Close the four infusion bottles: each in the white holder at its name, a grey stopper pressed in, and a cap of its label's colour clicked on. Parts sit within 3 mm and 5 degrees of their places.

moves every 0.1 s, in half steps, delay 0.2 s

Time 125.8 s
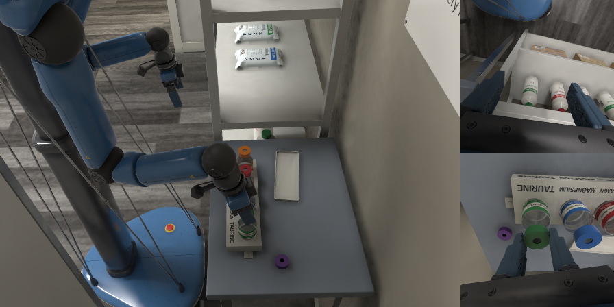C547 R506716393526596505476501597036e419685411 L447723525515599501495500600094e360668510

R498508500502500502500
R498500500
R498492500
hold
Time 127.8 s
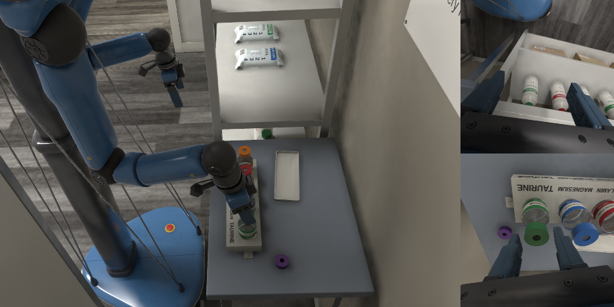C547 R506711393525597506476501597056e420685411 L448723524515599501494500600094e360668510

R441484539
R427494550500500500513
R418500557
R416502557500500500510
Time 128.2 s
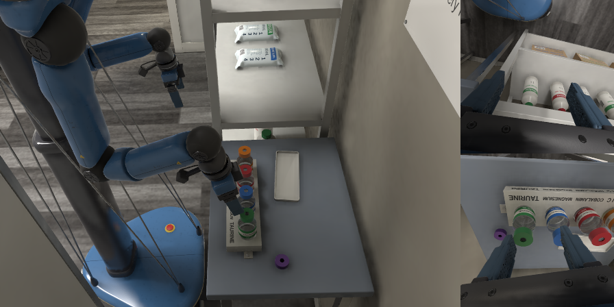C547 R496707400525597506476500597075e413685413 L448723524515599501494500600094e360668510

R421506552
R434510544500500502503
R454516529
R472518518502500500500
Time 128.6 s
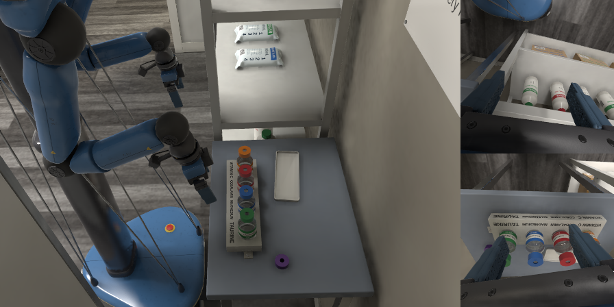C547 R477708413525597505476501597094e387679412 L448723524515599501494500600094e360668510

hold
R496504503
hold
hold
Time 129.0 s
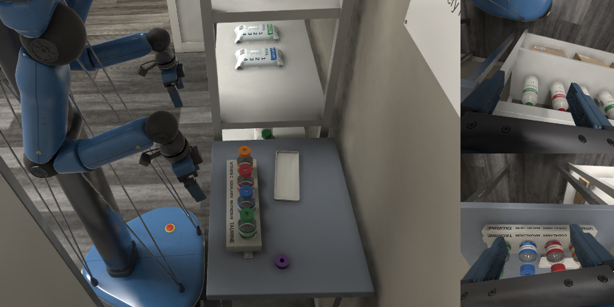C547 R473711415525597506476500597094e382677411 L448723524515599501494500600094e360668510

hold
hold
hold
hold
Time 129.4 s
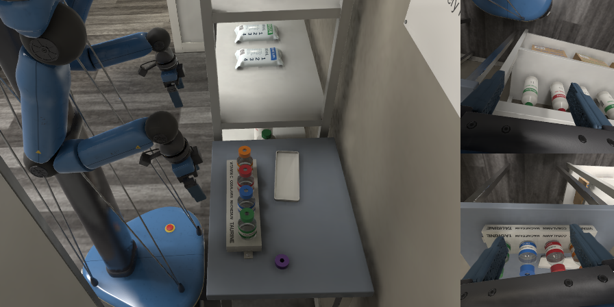C547 R473711415525597506476500597094e382677411 L448723524515599501494500600094e360668510

hold
hold
hold
hold
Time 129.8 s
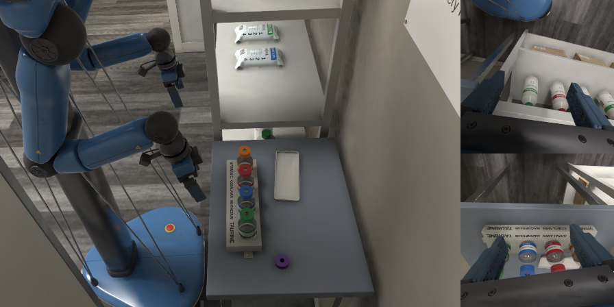C547 R473711415525597506476500597094e382677411 L448723524515599501494500600094e360668510

done
